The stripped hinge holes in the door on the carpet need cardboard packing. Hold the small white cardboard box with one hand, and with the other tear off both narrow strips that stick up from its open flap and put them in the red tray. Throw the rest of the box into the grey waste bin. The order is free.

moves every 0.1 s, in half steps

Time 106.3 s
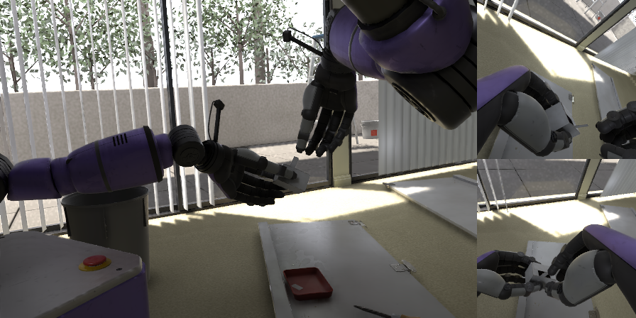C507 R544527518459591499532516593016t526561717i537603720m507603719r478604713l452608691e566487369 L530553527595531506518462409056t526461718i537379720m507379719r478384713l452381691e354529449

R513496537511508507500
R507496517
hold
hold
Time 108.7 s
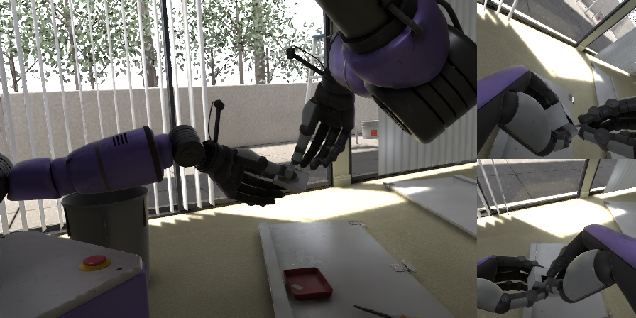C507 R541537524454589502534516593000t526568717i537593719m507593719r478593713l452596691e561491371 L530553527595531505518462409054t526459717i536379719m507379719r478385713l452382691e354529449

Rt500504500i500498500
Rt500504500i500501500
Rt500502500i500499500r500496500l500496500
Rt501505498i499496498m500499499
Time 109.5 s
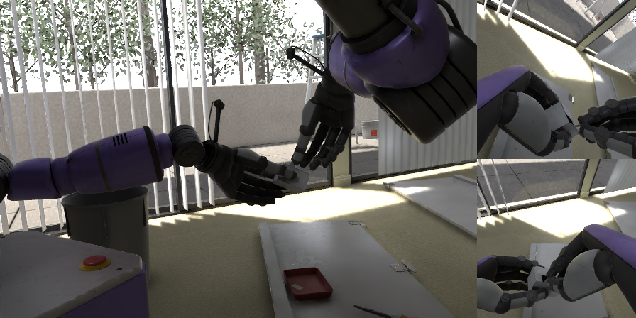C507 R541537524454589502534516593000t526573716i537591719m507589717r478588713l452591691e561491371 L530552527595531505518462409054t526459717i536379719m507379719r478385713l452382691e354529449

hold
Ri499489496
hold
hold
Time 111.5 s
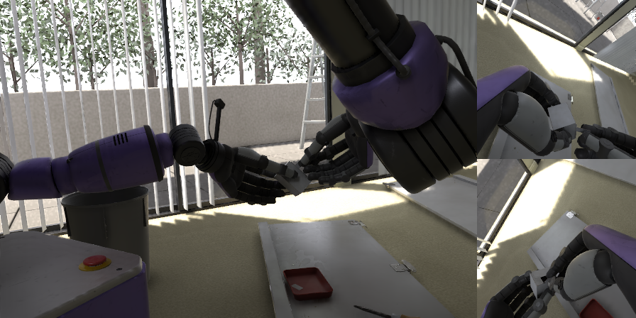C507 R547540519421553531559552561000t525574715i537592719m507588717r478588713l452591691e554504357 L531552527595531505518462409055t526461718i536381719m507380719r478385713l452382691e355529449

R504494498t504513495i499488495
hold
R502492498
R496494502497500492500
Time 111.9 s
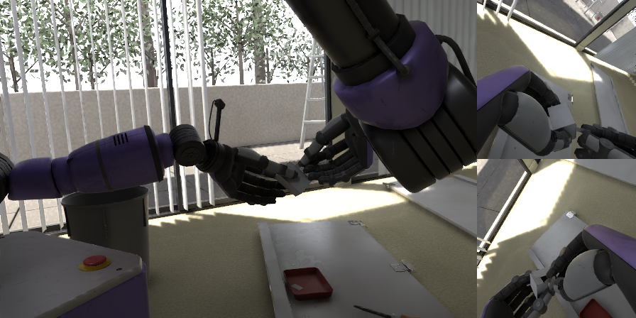C507 R547541519422554531560552561000t525574715i537591719m507588717r478588713l452591691e554504357 L531552527595531505518462409055t526461718i536381719m507380719r478385713l452382691e355529449

R491496507493498485500
R489488509490498475500
R490484505484496469500
R488480505485496465500
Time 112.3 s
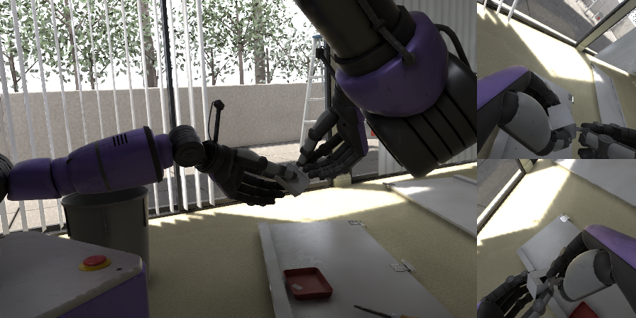C507 R545540520433570525569545557000t525574715i537591719m507588717r478588713l452591691e556501361 L530552527595531505518462409054t526460718i536381719m507379719r478385713l452382691e354529449

R487482507485494465500
R485486507485494467500t505513496
R483484509485492467500e501464560
R483484509485492465500e499464560
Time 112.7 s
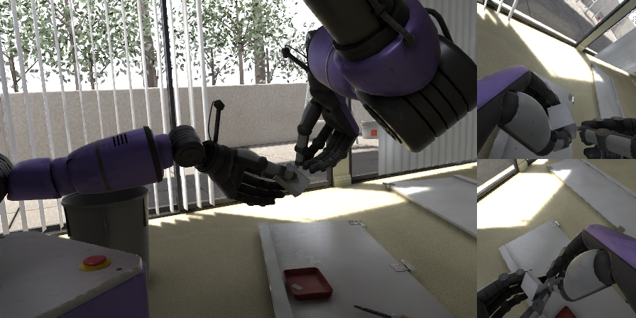C507 R544538521454588514577532555000t525574715i537591719m507588717r478588713l452591691e558494371 L530553527595531506518462409054t525460718i536381719m507379719r478385713l452382691e354529449

R483486507485492465500
R481490507487492467500
R479492508487490467500
R481492507486490469500
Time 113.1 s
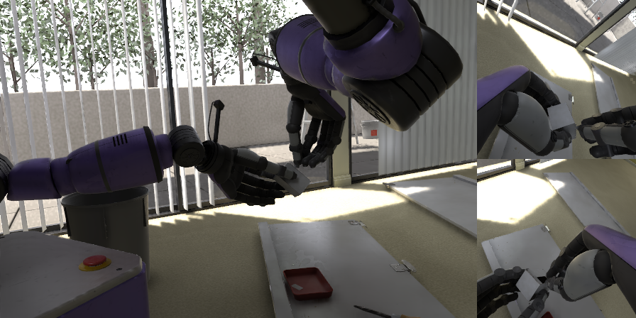C507 R542537522478598503581516556000t525574715i537591719m507588717r478588713l452591691e557488382 L530553527595531505518462409054t525460718i536381719m507379719r478385713l452382691e354529449

R481494507488492471500
R484496505490492473500
R484496505492492473500
R486496505492494477500
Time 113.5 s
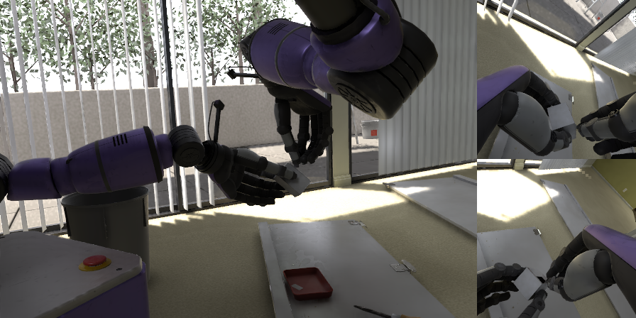C507 R540536523500600495580503559000t525574715i537591719m507588717r478588713l452591691e553484391 L530553527595531506518462409054t525460718i536381719m507379719r478385713l452382691e354529449

R486496503494494479500e483486533
R488496501495494486500t506513496i499487495
R494492500497496492500
R498488500498498498500
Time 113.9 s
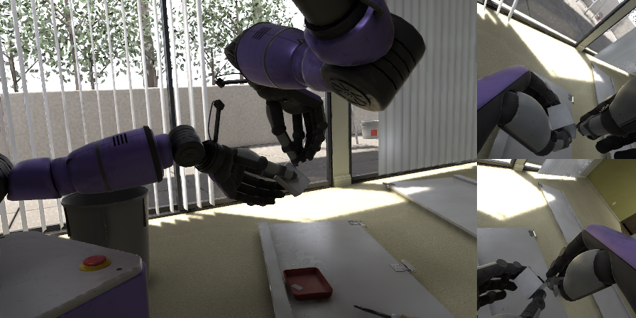C507 R539535523511599492579497562000t525574716i537591719m507588717r478588713l452591691e551481396 L530552527595531505518462409054t525460718i536381719m507379719r478385713l452382691e354529449

R500486500
R500488500
hold
hold
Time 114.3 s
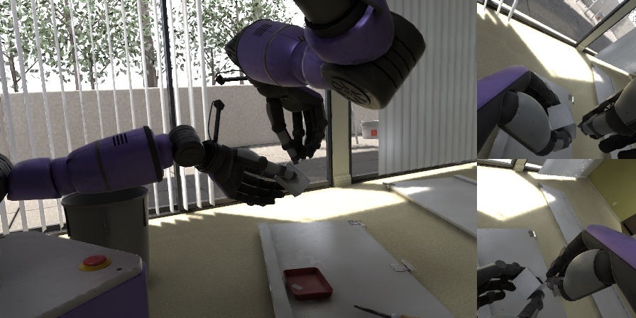C507 R539534523510599492578497562000t525574716i537591719m507588717r478588713l452591691e551481396 L530553527595531505518462409054t525460718i536381719m507379719r478385713l452382691e354529449

hold
R506496498500502504500t505511496 L492486499
R514494497501502508500t505510497i498488495m500499499 L480474498
R525492494503500516500t505508498i498489496m500499500 L460458497500500502500e469502516
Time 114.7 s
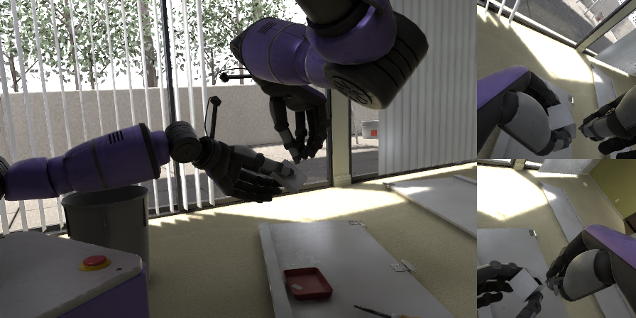C507 R540534523507599491579499561000t525574716i537591719m507589717r478588713l452591691e552481395 L528550527595531506518462409054t525460718i536381719m507379719r478385713l452382691e353529449

R531492486502498524500 L442448495500500506500e456502525
R529494458502492526500t506507498m500499500 L424444492499502516500e449496542
R518496429502482520500i500490496 L415448487496504524500e442482580
R497502409501474508500t506507498 L409454485496506530500e441464612
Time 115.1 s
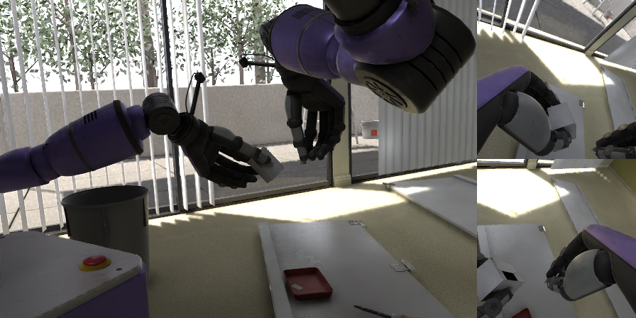C507 R545533513491599492571512569000t525573716i537591719m507589718r478588713l452591691e561482383 L509538525589545507525463411054t525460718i536381719m507379719r478385713l452382691e341529457

R477512406498470498500 L407462487495506536500e453454615
R469534409495470492500t505506498 L407464487495508538500e471458592
R472554418493472491500 L407464487493508538500e485466569
R479578438492478495500 L405466487493508540500e496468556
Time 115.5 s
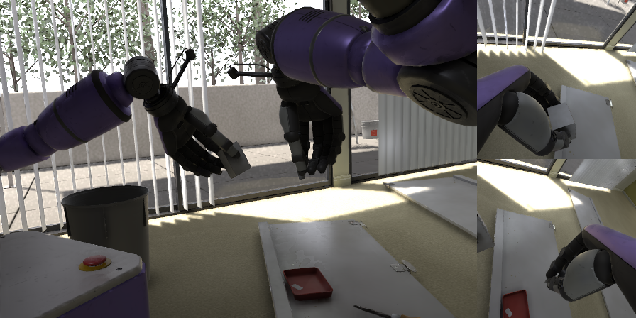C507 R540542494500600490556508583000t526573716i537591719m507589718r478588713l452591691e569486363 L486532522574567504534468412054t525460718i536381719m507379719r478385713l452382691e334521475

R485592459494482498500 L407464485493508540500e504468552
R488600471494486500500 L407464487493506540500e512466551
R492598477496490500500 L411468487493504540500e517468545
R495568486500494500500 L437476491494504530500e515474533
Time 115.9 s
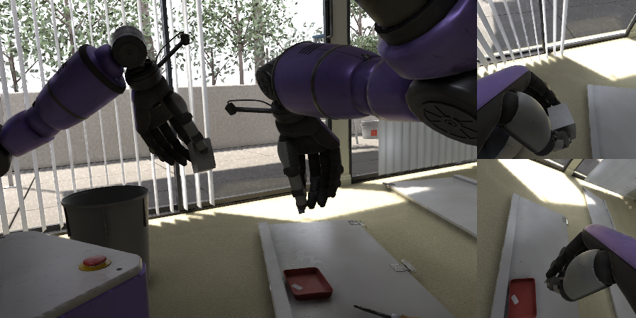C507 R538563488503599487547511588000t526573716i537591719m507589718r478588713l452591691e568492355 L465525519555584500540474412054t525460718i536381719m507379719r478385713l452382691e335515485

R497536492500496498500 L466484495497504518500e510476531
R498522496 L480492494497504514500e493448568
R496522496502498500500 L478492494497504512500e478414605
R496522496502498500500 L472490498497502512500e476406602
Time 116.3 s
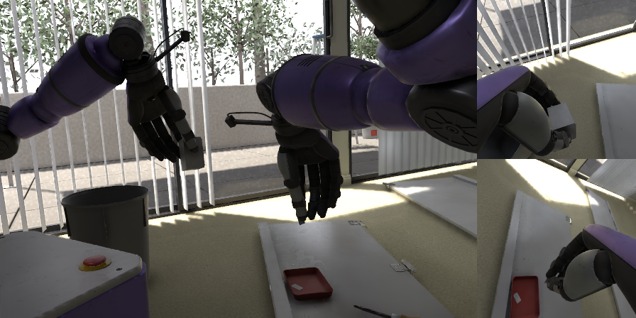C507 R538568488504599487546510588000t526573716i537591719m507589718r478588713l452591691e567493353 L461524518548588500542477412054t525460718i536381719m507379719r478385713l452382691e333504499

R496526494500498500500 L470492500493502513500e481414583
R496526494500496498500 L474490498493504513500e486418571
R498524494 L474488498493504513500e489414567
R499532492502498498500 L466490495493504515500e491402569
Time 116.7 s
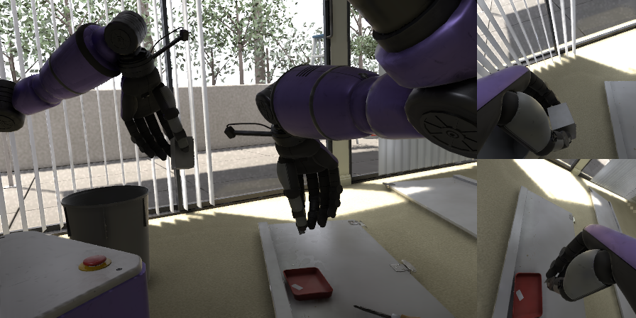C507 R537574486505599487544510589000t526573716i537591719m507589718r478588713l452591691e566495351 L453523517540591498544479412054t525460718i536380719m507379719r478385713l452382691e330486515

R497540492502496498500 L458488497492504519500e493392570
R495546492500494498500 L452488496494502522500e497394562
R497546492500494498500 L452486494494502522500e500398552
R497552492 L446488494492504525500e502396546
